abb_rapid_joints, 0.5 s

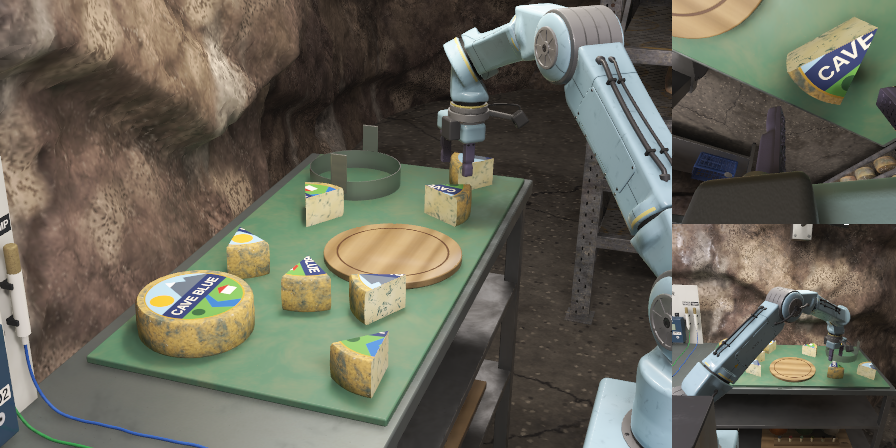R joints 50 48 0 65 -22 80 -114, 475 -486 124, 0 2 -100, 67 -75 -2, 72. Torso joints 517. Camera 100 1099 733, 33 -85 -40, -93 -36 -1
MoveAbsJ [49.7,48.2,0.1,65.2,-22.3,79.8,-114.3], vmax, fine, tool0;
g_MoveTo 72.0;
Set_torso [516.8];

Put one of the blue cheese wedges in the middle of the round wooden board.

MoveAbsJ [49.6,51.2,0.5,61.9,-22.9,79.7,-116.0], vmax, fine, tool0;
